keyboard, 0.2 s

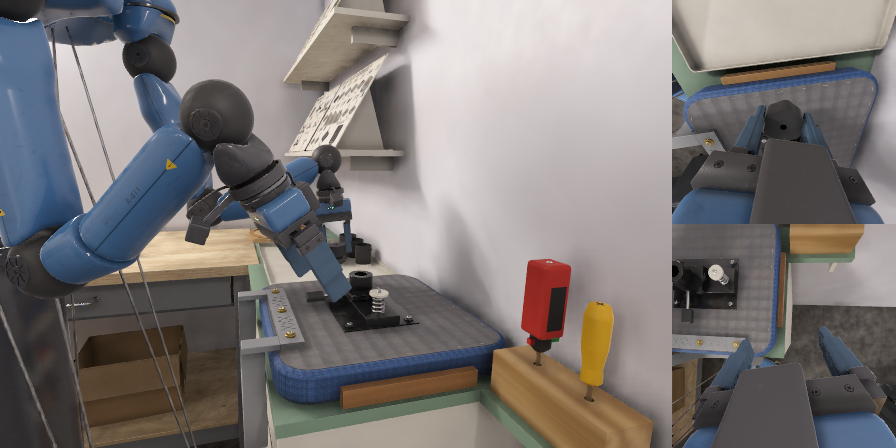R -22 149 468, 47 85 24, 46 0 -89, 94. L 4 227 938, 12 99 0, 99 -12 -2, 51. Base. Camera 368, 0 17 98, 100 -1 0

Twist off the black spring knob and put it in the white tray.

L> a14 f14 w39 i1 e8 j2 x10
